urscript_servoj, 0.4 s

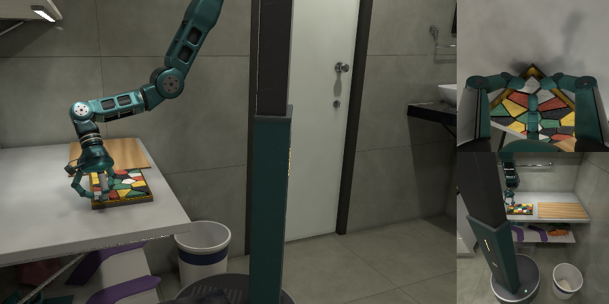R joints -37 22 57 38 -89 76, 356 287 25, 0 -3 -100, 74 -68 2, 28, tips 0 -24 136, 19 11 137, -18 11 136. Torso joints 810. Base. Camera -193 1189 470, 18 -94 -29, -98 -19 1
servoj([-0.6438, 0.3817, 1.0018, 0.6588, -1.5555, 1.3253])
rq_move(207)
set_thumb([0.000, -0.024, 0.136])
set_index([0.019, 0.011, 0.137])
set_middle([-0.018, 0.011, 0.136])
set_torso([0.810])
set_base([0.000, 0.000, 0.0000])

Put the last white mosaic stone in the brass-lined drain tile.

servoj([-0.6438, 0.3794, 1.0132, 0.6588, -1.5628, 1.3307])
rq_move(196)
set_thumb([0.000, -0.026, 0.136])
set_index([0.021, 0.012, 0.137])
set_middle([-0.022, 0.013, 0.136])
set_base([0.000, 0.000, -0.0003])
